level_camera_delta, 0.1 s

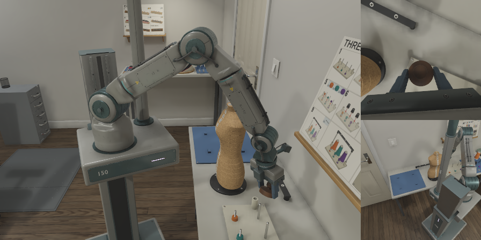R 302 627 750, 19 98 9, 49 -2 -87, 55. Base. Camera 740, -1 42 91, 100 2 0

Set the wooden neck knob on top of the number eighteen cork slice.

R476452496492506513492 B500500500
